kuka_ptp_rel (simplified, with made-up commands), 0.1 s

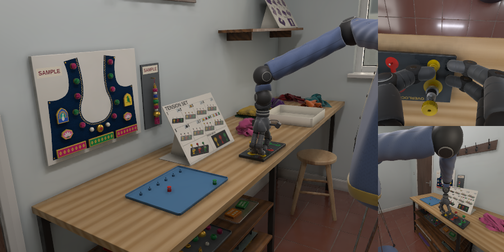R joints 101 60 -124 109 -66 -2 45, 669 -447 36, 0 0 -100, -3 100 0, 18, tips 0 -21 157, 15 20 160, -15 19 160. Torso joints 726. Camera 3 915 581, 61 -75 -26, -78 -62 -4

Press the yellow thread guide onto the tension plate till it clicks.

PTP_REL {A1 -0.22, A2 -0.07, A3 -0.01, A4 -0.17, A5 0.17, A6 -0.07, A7 -0.09}
